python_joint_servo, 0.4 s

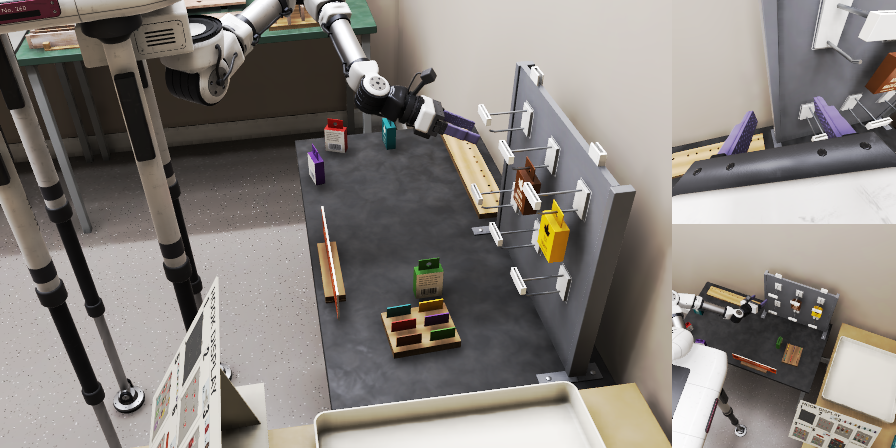R joints -44 107 108 131 -12 -55 61, 777 -188 1001, 86 -37 -36, -30 -93 22, 80. Torso joints 653. Base. Camera 211 -1351 1769, 17 76 -62, 97 -26 -5
arm.servo_j([-0.764, 1.872, 1.879, 2.278, -0.212, -0.967, 1.058])
arm.gripper.move(0.080)
torso.move(0.653)
base.move(0.000, 0.000, 0.000)

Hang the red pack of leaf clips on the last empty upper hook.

arm.servo_j([-1.124, 1.792, 1.918, 2.270, 0.084, -0.529, 1.085])
